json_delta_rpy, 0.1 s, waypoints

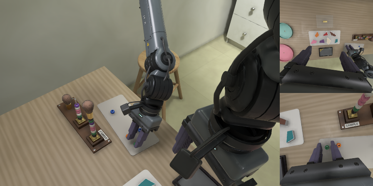R 344 -231 39, 41 -15 -90, -35 -94 0, 30. L 536 14 375, 4 -17 -98, -53 -84 12, 94. Base. Camera 753 34 759, -60 -36 -71, -52 86 0

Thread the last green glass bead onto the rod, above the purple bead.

{"right": {"position": {"x": 0.9, "y": 0.5, "z": -14.0}}, "left": {"position": {"x": 0.0, "y": 0.3, "z": 0.0}}, "base": {"forward": -0.2, "left": 0.5, "turn_left": 0.0}}
